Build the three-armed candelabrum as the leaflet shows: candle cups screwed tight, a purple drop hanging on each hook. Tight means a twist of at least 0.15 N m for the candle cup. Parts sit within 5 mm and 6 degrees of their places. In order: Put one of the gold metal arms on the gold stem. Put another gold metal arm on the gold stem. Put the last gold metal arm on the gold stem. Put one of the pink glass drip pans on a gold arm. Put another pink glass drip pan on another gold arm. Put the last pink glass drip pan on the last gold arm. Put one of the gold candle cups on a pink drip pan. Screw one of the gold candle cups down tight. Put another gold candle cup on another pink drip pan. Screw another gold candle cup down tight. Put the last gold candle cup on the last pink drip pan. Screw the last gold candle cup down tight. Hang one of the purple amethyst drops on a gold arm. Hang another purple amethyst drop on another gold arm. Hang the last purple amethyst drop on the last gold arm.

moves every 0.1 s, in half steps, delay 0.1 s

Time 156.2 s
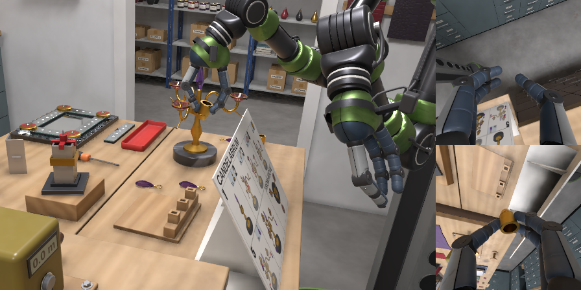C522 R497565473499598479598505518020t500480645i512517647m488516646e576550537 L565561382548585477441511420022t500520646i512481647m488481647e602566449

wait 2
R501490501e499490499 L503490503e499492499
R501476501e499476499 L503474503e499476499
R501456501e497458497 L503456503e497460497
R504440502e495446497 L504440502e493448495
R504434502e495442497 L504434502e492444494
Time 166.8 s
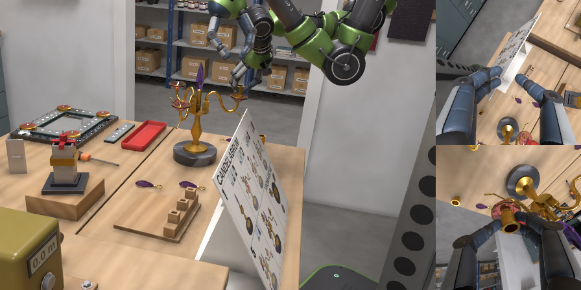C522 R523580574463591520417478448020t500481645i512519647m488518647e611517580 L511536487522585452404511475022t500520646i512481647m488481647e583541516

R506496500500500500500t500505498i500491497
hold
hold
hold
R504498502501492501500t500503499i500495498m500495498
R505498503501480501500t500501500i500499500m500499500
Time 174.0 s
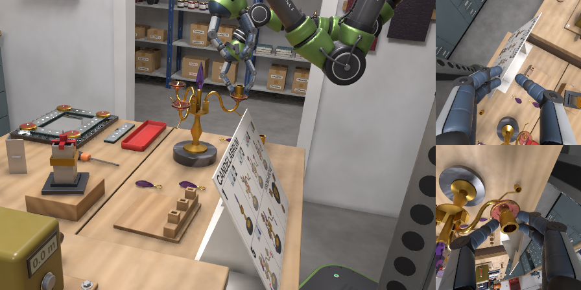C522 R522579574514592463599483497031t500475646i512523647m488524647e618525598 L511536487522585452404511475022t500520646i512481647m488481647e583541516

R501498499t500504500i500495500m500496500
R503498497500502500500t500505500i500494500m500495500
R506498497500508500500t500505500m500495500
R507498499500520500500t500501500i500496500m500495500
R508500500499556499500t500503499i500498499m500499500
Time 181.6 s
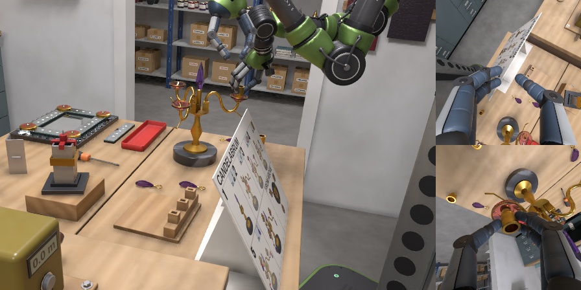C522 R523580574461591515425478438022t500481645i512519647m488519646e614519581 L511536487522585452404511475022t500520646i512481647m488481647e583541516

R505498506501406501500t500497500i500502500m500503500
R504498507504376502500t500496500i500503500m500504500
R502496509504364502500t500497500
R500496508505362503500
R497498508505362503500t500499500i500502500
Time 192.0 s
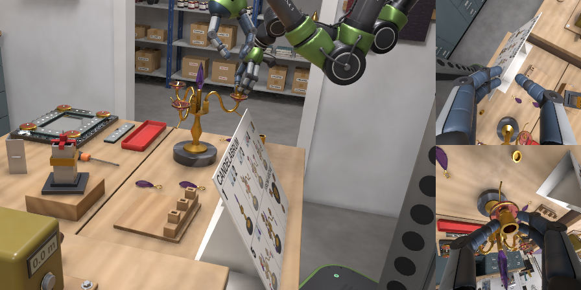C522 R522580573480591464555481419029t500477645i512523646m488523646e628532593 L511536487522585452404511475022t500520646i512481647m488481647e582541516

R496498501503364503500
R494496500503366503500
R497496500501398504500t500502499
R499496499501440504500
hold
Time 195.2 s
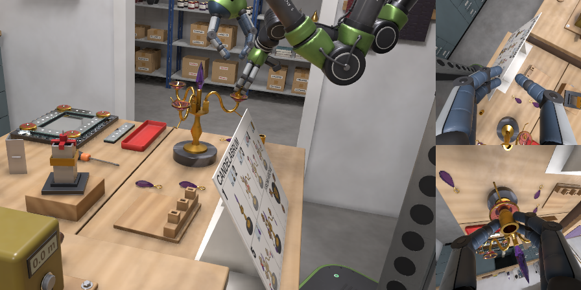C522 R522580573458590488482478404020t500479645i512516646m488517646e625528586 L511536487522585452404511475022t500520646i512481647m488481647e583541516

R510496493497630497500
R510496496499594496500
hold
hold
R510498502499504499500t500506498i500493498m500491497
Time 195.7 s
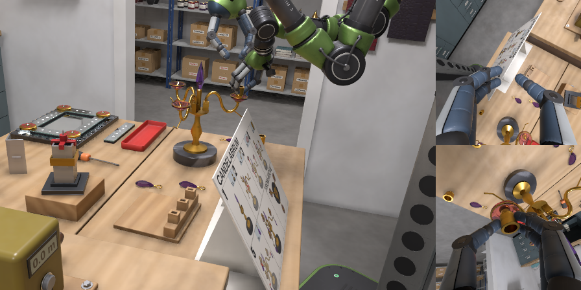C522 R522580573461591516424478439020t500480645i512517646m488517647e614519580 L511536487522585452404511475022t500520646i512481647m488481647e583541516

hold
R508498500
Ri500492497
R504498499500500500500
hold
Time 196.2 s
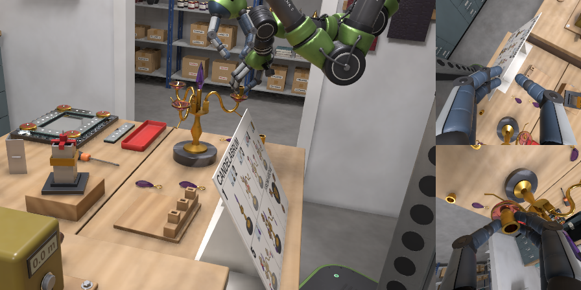C522 R522580573461590517423478440020t500481644i512518646m488518647e614519580 L511536487522585452404511475022t500520646i512481647m488481647e583541516

hold
R506498500
R504498502500500500500
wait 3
R507498499499492499500t500504499i500495499m500493498
R508496500499480499500t500501500i500498500m500498500
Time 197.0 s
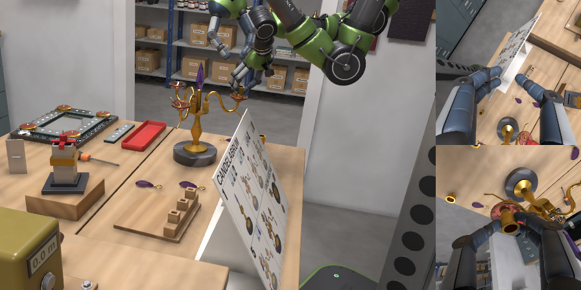C522 R522580573461590517423478440020t500480644i512517646m488518647e613519580 L511536487522585452404511475022t500520646i512481647m488481647e583541516

R508498503499442499500t500499500i500501500m500501500
R507498505500404500500t500498500i500502500m500502500
R507498507503376500500t500497500i500503500m500503500
R504496507504364502500i500502500
R501498507505362503500
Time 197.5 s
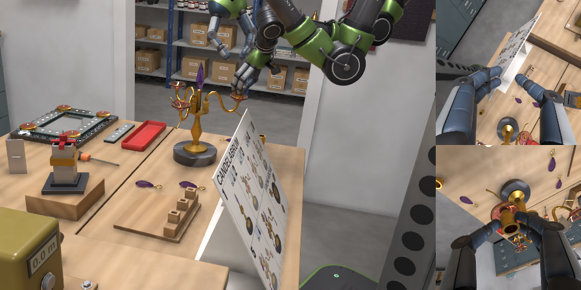C522 R523580573458591494465478409026t500478645i512520646m488521647e625528586 L511536487522585452404511475022t500520646i512481647m488481647e583541516

R498498507505362503500
R497498505505362503500i500502500m500502499
R496498504505362503500
R497498503503364503500t500501500
R496498501503364503500
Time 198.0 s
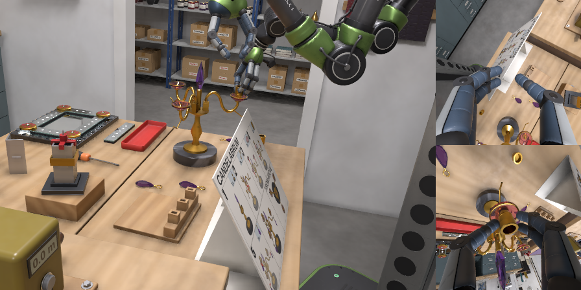C522 R522580573481591464558481421029t500476645i512522647m488523646e628532594 L511536487522585452404511475022t500520646i512481647m488481647e582541516

R496496501503364503500
R494496500504370504500
R497496500501406504500t500502500
hold
Rt500501500
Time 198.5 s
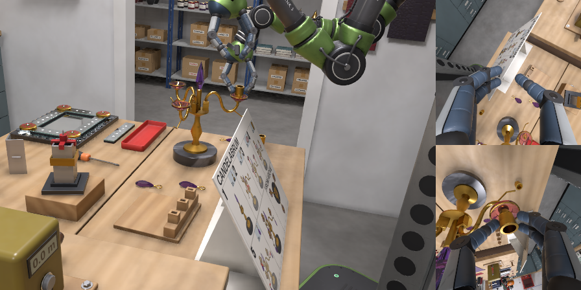C522 R521580573514592463598483493029t500477645i512523647m488523646e618525597 L511536487522585452404511475022t500520646i512481647m488481647e583541516

Rt500499500
hold
hold
Rt500499500i500495500m500496500
R503498500500502500500
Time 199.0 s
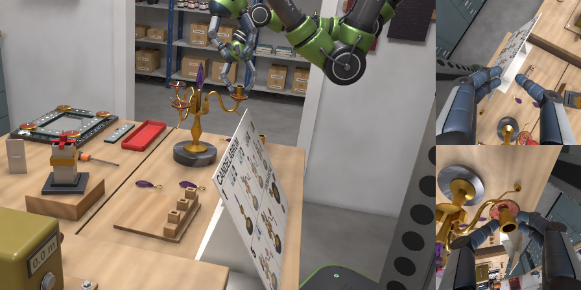C522 R522580573514592463599483497030t500476645i512523647m488523646e618525597 L511536487522585452404511475022t500520646i512481647m488481647e583541516

R503498500500508500500i500495500m500496500
R504498502500520500500i500496500m500496500
R507500502500556500500t500502500i500499500m500499500
R510500502499594499500t500506499i500497499m500497499
R511498501497622500500t500510497i500494497m500495498
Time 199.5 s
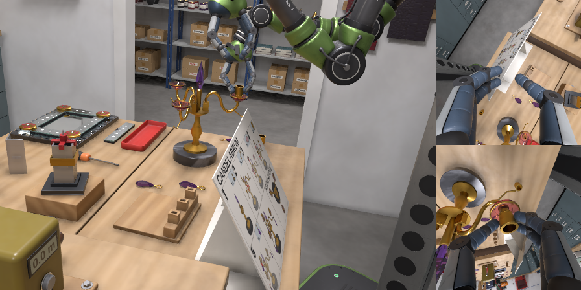C522 R522580573508592461596483479025t500476645i512517647m488518646e622528596 L511536487522585452404511475022t500520646i512481647m488481647e583541516

R511498501497632500500t500510497i500493498m500494498
R511498501497636500500t500510497
R511498501497636500500
R510498499497638500500
R511498498497638500500
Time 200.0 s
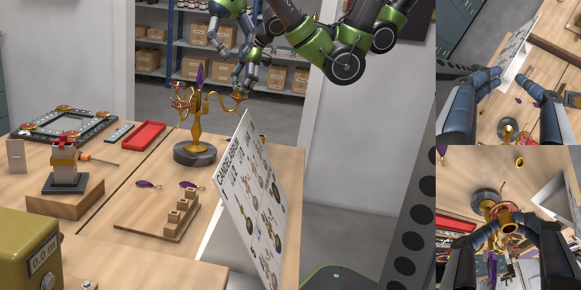C522 R522580573472591468539480410021t500478645i512515646m488516646e630532591 L511536487522585452404511475022t500520646i512481647m488481647e583541516

R510498496499638499500
R510498496497638497500m500494498
R509498495497636497500
R509498495497630497500
R510498496500592497500
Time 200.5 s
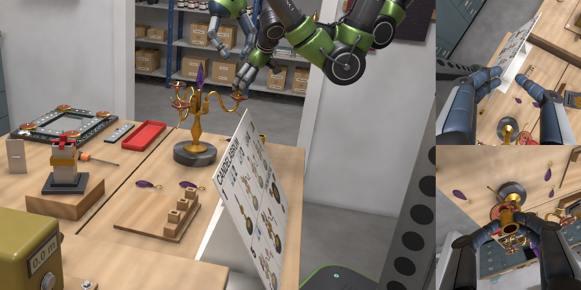C522 R522580573457590503446477419020t500479645i512516646m488517646e618523582 L511536487522585452404511475022t500520646i512481647m488481647e583541516

R510496499500550497500
Rt500506498i500492497
hold
hold
Rm500491497
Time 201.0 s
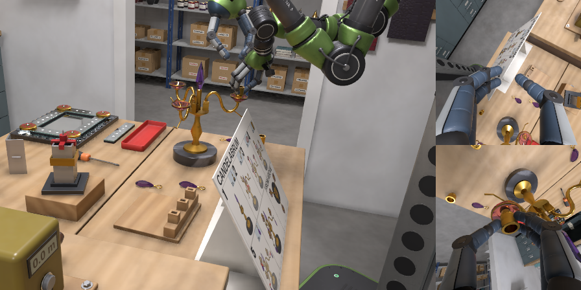C522 R523580573461591517423478440020t500481644i512517647m488519647e614519580 L511536487522585452404511475022t500520646i512481647m488481647e583542516

R506498500500500500500
Rm500490497
hold
hold
R506498500500492500500t500503499i500495498m500494498
R507498502499480499500t500501500i500499500m500499500
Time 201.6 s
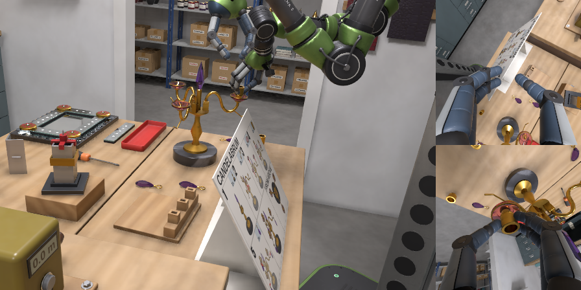C522 R523580573461590517423478440020t500481644i512517647m488519646e614519580 L511536487522585452404511475022t500520646i512481647m488481647e583541516

R505498503500444500500t500499500i500501500m500501500
R505498506500406500500t500497500i500502500m500503500
R504498507501376501500t500497500i500503500m500503500
R502498509504364502500
R501498507505362503500i500502500
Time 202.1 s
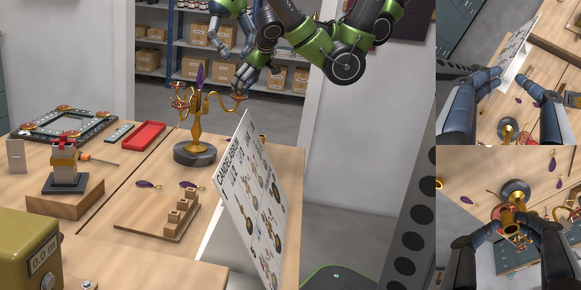C522 R523580573458591494465478409026t500477645i512520647m488522647e625528586 L511536487522585452404511475022t500520646i512481647m488481647e583541516

R498498507505362503500
R497498505505362503500i500503500m500501500
R496496504505362503500
R497498503504364502500t500501500
R496496501503364503500
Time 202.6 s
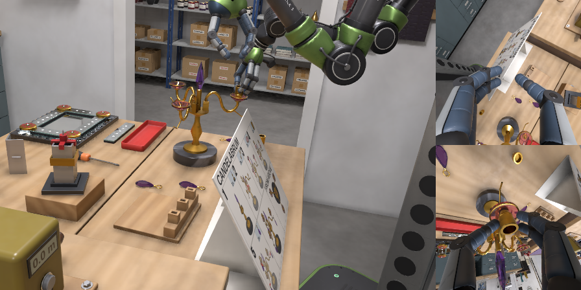C522 R522580573485591462566481427030t500476645i512523647m488523647e628532594 L511536487522585452404511475022t500520646i512481647m488481647e582541516

R496498501503364503500
R494496500503370503500
R497496500501406504500t500502500
hold
Rt500501500
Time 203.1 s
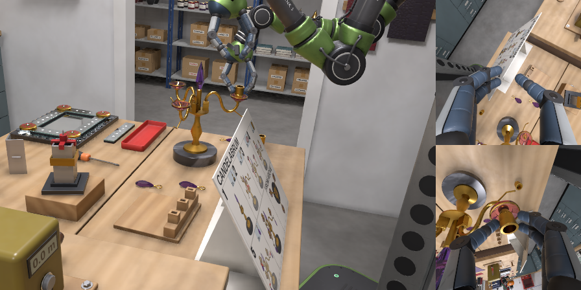C522 R521580573514592463598483493029t500477645i512524647m488523647e618525597 L511536487522585452404511475022t500520646i512481647m488481647e583541516

Rt500499501
Rt500499500
Rt500499500
Ri500494500m500494500
R503500500
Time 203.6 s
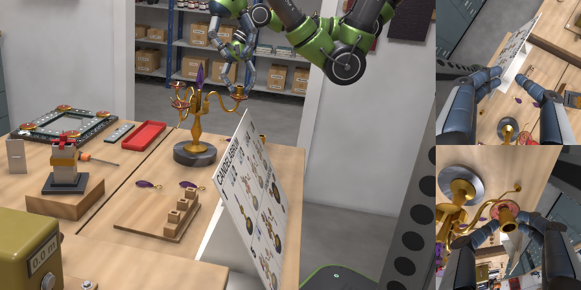C522 R522580573514592463599483497030t500476645i512524647m488523647e618525597 L511536487522585452404511475022t500520646i512481647m488481647e583541516

R503500500500506500500i500494500m500494500
R506498500500512500500t500502500i500498499m500498499
R507498502500536500500t500506499i500496499m500497499
R510498502499574499500t500510498i500494498m500495498
R510500502497610500500t500510497i500493498m500494498
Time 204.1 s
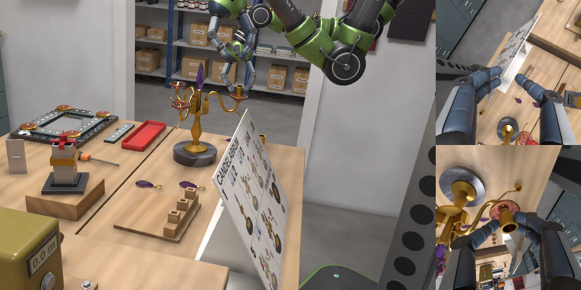C522 R522580573510592462597483485023t500478645i512517646m488517646e621527597 L511536487522585452404511475022t500520646i512481647m488481647e583541516

R513500502497630500500t500510497m500494498
R513498502497636500500
R514498501497638500500t500510497
R513498499497638500500
R511498498497638500500
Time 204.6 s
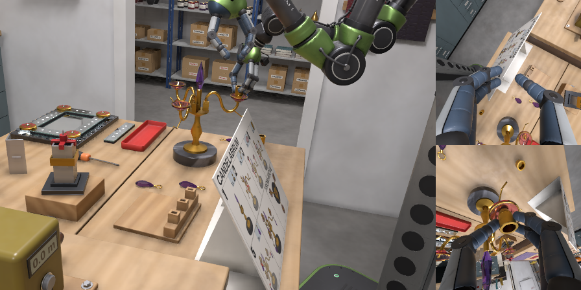C522 R522580573475591466548481414021t500478645i512516646m488516646e630532592 L511536487522585452404511475022t500520646i512481647m488481647e583541516

R511498498497638500500
R511498498497638497500
R512498495497638497500
R510498493497638497500
R510498496497614497500
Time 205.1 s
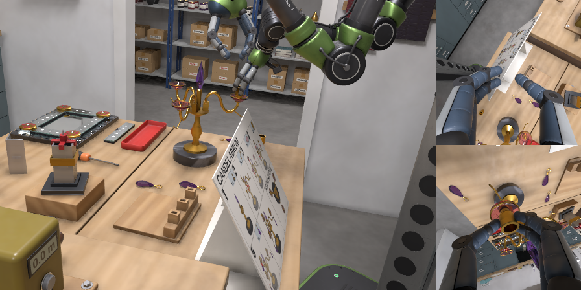C522 R522580573457590503446477419020t500480645i512517647m488517646e620525583 L511536487522585452404511475022t500520646i512481647m488481647e583541516

R511496498499572496500i500492497
hold
hold
hold
Rt500507498m500492497
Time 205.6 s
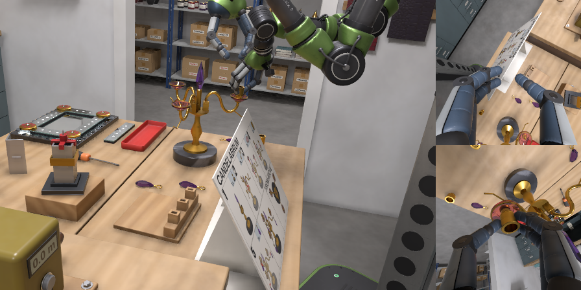C522 R522580573461591516424478440020t500481645i512518647m488518646e614519580 L511536487522585452404511475022t500520646i512481647m488481647e583542516

R506498500500500500500
hold
hold
hold
R504498502500500500500
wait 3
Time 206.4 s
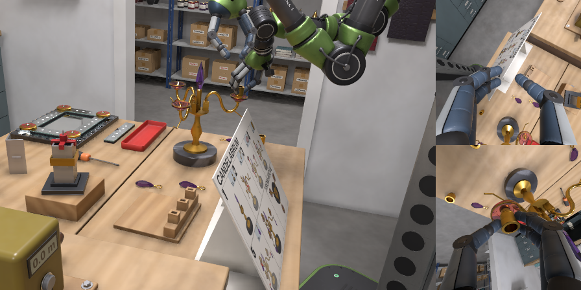C522 R522580574461590516424478440020t500481645i512518647m488518646e613519580 L511536487522585452404511475022t500520646i512481647m488481647e583541516

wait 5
R507498499500494500500t500503499i500495499m500495499
R510498499500482500500t500501500i500499500m500499500
R508498500501444499500t500499500i500501500m500501500
R507498505501406499500t500497500i500503500m500503500
R505498506503376500500t500496500i500503500m500503500
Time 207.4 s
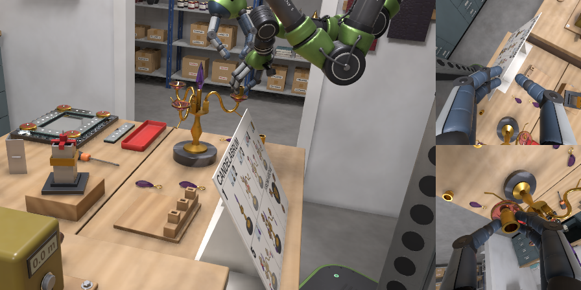C522 R523580573459591510435478427023t500479645i512520647m488519647e618523582 L511536487522585452404511475022t500520646i512481647m488481647e583541516

R504498507504366502500i500503500
R501498507505364503500
R498498507505364503500i500502500m500501500
R497498505505362503500
R497498505505362503500t500501500
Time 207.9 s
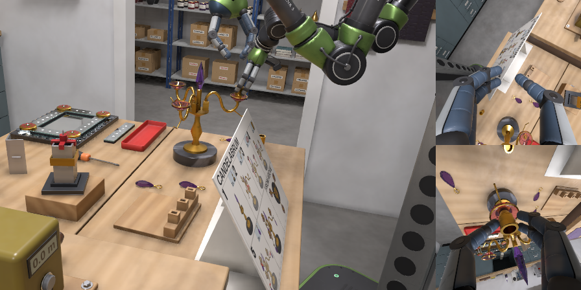C522 R523580573468591473522480405030t500476645i512523647m488522647e629532591 L511536487522585452404511475022t500520646i512481647m488481647e582541516

R497498503504362502500
R497496503503364503500
R496496501503364503500
R494496500503370503500
R497496500501406504500
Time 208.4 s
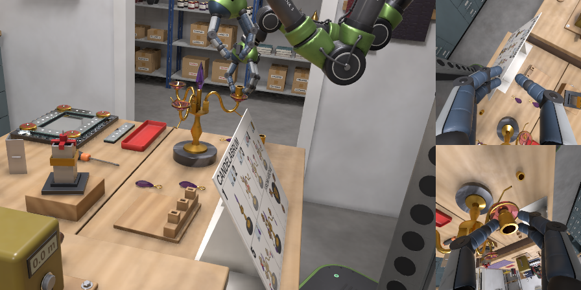C522 R522580573504592460592482467030t500476645i512524647m488522647e621527596 L511536487522585452404511475022t500520646i512481647m488481647e582541516

hold
R504498502500482503500
R506498500t500499500m500501500
hold
hold
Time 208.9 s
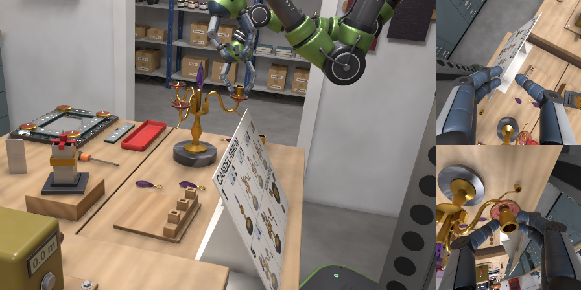C522 R522580573515592464599483497031t500476645i512524647m488523647e618525597 L511536487522585452404511475022t500520646i512481647m488481647e583541516

R503498500500502500500t500505500i500494499m500494499
R503498500500504500500t500505500
R503498500500510500500t500499500i500494500m500494500
R506500500500520500500t500501500i500499500m500500499
R508500500499556499500t500504498i500499499m500499499
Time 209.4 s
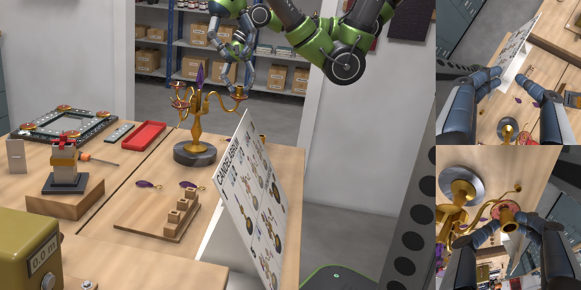C522 R521580573514592463598483494024t500477646i512519647m488518647e619526597 L511536487522585452404511475022t500520646i512481647m488481647e583541516

R510500502497594500500t500507498i500498499m500498499
R511498503497622500500
R513498502497632500500t500507498i500497499
R513498502497636500500t500508498m500498499
R513498499497638500500t500509497i500497499m500497499
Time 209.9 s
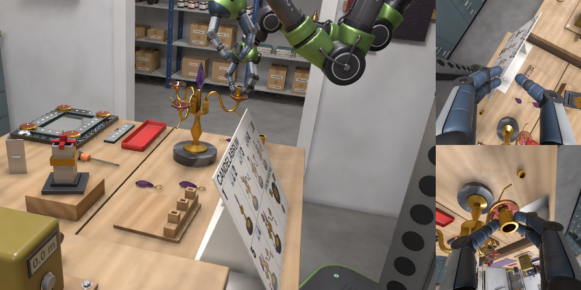C522 R522580573486591461571481432022t500478645i512517646m488517646e629532594 L511536487522585452404511475022t500520646i512481647m488481647e583541516

R513500499497638500500t500510497i500497499m500496499
R511498498497638500500i500496499m500495498
R510498496499638499500m500493498
R509498495497638497500i500495499
R509498495497638497500
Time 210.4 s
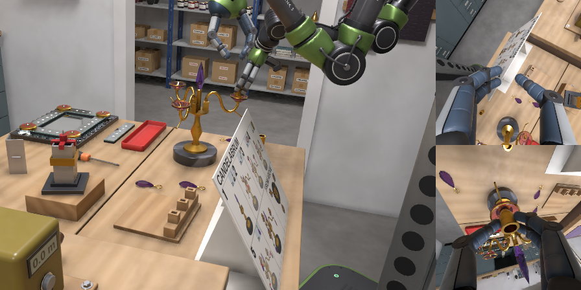C522 R522580573458590491472478406021t500480645i512517646m488518646e625528586 L511536487522585452404511475022t500520646i512481647m488481647e583541516

R509498495497630497500m500492497
R509498498500592497500
R507498499500550497500
hold
hold
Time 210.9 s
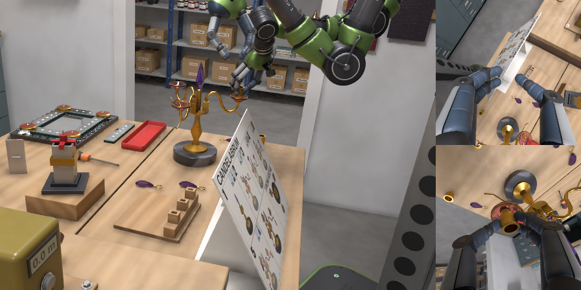C522 R523580573461591516424478439020t500481645i512517646m488518646e614519580 L511536487522585452404511475022t500520646i512481647m488481647e583541516

hold
R507498502
R504498499500500500500
Rt500506498i500493497m500490497
hold
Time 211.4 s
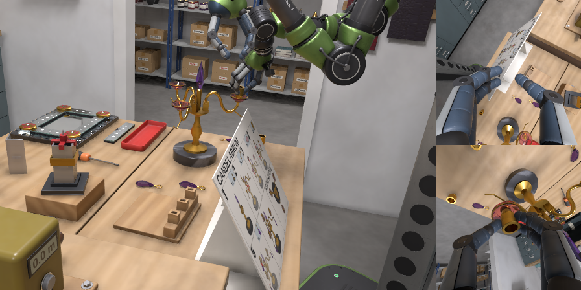C522 R523580573462591517423478440020t500481644i512518646m488519646e613519580 L511536487522585452404511475022t500520646i512481647m488481647e583541516

hold
R507498502499492501500t500504499i500496499m500494498
R507496502500480500500t500501500i500499500m500499500
R507498505500442500500t500499500i500501500m500501500
R505498506501404501500t500497500i500502500m500502500
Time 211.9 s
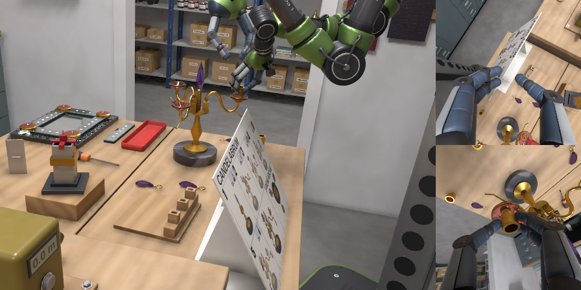C522 R523580573460591513429478433022t500480645i512519646m488520647e615521581 L511536487522585452404511475022t500520646i512481647m488481647e583541516

R504498507503376503500i500503500m500503500
R502496509504364502500t500498500
R500496508505362503500
R497498508505362503500
R495498507505362503500
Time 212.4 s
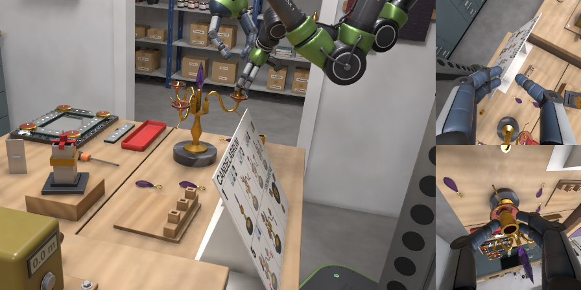C522 R523580574466591476513479403028t500477645i512522646m488523647e628531589 L511536487522585452404511475022t500520646i512481647m488481647e582541516

R496498504505362503500m500499500
R497498503504362504500
R497498500503364503500
R497498500503364503500t500501499
R496496498503370503500
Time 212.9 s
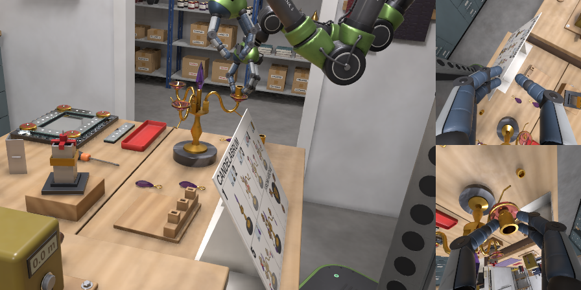C522 R522580573504592460592482467029t500476645i512522646m488522647e624529596 L511536487522585452404511475022t500520646i512481647m488481647e582541516

R497496500501406504500
hold
hold
Rt500500501i500501500m500501500
Rt500499501
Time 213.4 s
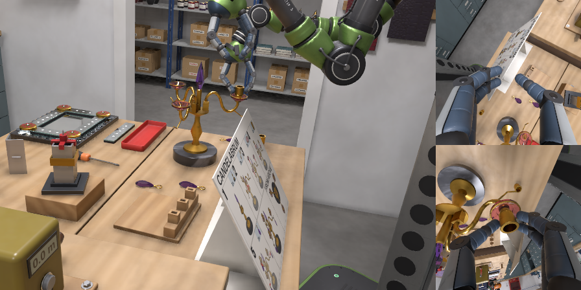C522 R522580573514592463599483497028t500477645i512522646m488522647e618525597 L511536487522585452404511475022t500520646i512481647m488481647e583541516

hold
Rt500498501i500496500m500495500
Rm500495500
R503498500500506500500i500496500m500495500
R503498500500512500500t500501500i500501500m500499500
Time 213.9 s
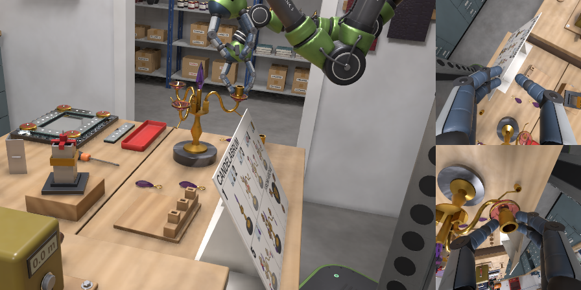C522 R522580573514592463599483496027t500475646i512519646m488518647e618525597 L511536487522585452404511475022t500520646i512481647m488481647e583541516

R507498502500536500500t500505498i500498499m500498499
R510500502499574499500t500504500i500497500m500498500
R510500502497610500500t500505500
R510500502497630500500t500502500i500500501m500499500
R511500501497636500500t500506498i500498499m500497499
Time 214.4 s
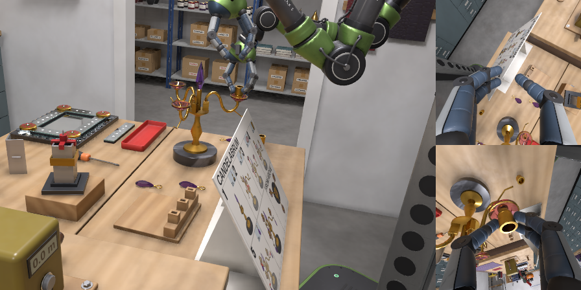C522 R522580573490591460577482439023t500477646i512517647m488516646e626531595 L511536487522585452404511475022t500520646i512481647m488481647e583541516

R511500501497636500500t500509496i500495498m500494498
R513500499497636500500
R511500498497638500500t500511497i500495498m500493498
R511498498499638499500t500510497
R513498496497638497500
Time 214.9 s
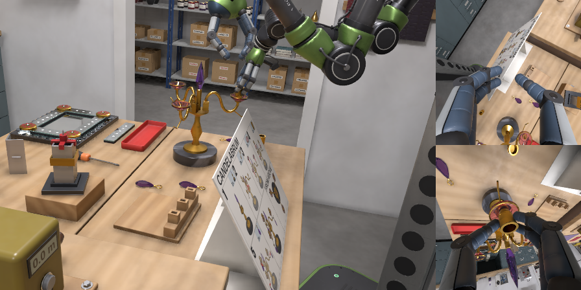C522 R522580573461590480501479402021t500479645i512516646m488516646e628531588 L511536487522585452404511475022t500520646i512481647m488481647e583541516

R512498495497638497500i500494498
R510500493497638497500
R510498496497614497500
R511498498499570496500
hold
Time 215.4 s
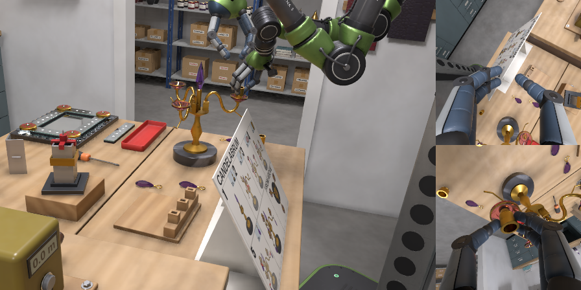C522 R522580573459590515426477436020t500480645i512517646m488516647e615520581 L511536487522585452404511475022t500520646i512481647m488481647e583541516

R510498499500508497500t500507498i500492498m500491497
hold
hold
R506498500500500500500
hold
hold
